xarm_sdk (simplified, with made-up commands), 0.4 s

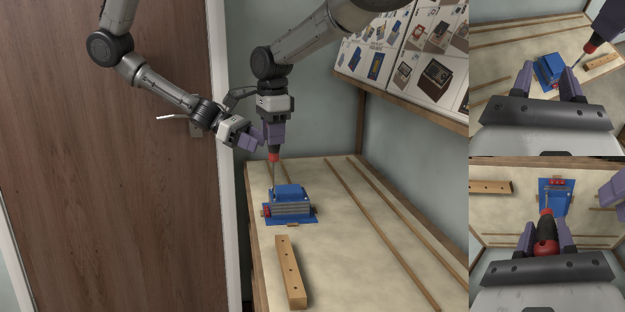R 258 95 234, 0 0 -100, -10 99 0, 33. L 242 215 185, 75 -55 -36, -59 -81 0, 45. Base. Camera 70 -701 489, 11 93 -34, 99 -14 -5
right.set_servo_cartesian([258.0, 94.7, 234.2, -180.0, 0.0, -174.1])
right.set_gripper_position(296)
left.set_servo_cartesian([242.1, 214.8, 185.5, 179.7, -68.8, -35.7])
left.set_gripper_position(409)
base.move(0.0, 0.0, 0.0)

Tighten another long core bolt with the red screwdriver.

right.set_servo_cartesian([258.5, 94.9, 231.2, -180.0, -0.4, -168.2])
right.set_gripper_position(0)
left.set_servo_cartesian([242.2, 215.0, 185.6, 179.7, -68.7, -35.7])
base.move(0.0, 0.1, 0.0)
